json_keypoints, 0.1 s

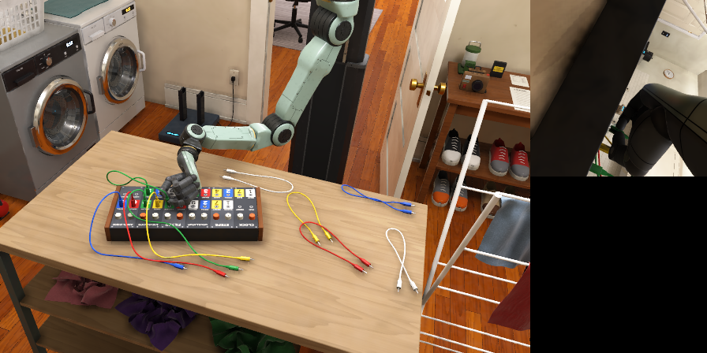R 724 -318 84, 89 -39 -24, 41 91 4, 0, tips 22 43 128, 25 65 131, 8 54 76, -14 52 67. Base. Camera 1662 220 993, -77 -20 -60, -30 95 6
{"arm": {"points": [617.3, -271.9, 112.5, 720.2, -327.3, 83.4, 728.3, -309.0, 84.2], "thumb": [21.9, 42.8, 128.2], "index": [24.7, 65.1, 131.2], "middle": [8.4, 53.7, 76.1], "ring": [-13.6, 51.6, 67.2]}, "base": [0.0, 0.0, 0.000]}

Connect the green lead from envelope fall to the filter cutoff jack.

{"arm": {"points": [617.4, -272.2, 110.8, 720.2, -327.5, 81.4, 728.4, -309.2, 82.2], "thumb": [26.0, 66.5, 114.5], "index": [30.8, 41.4, 113.6], "middle": [8.4, 53.7, 76.0], "ring": [-13.6, 51.2, 67.2]}}
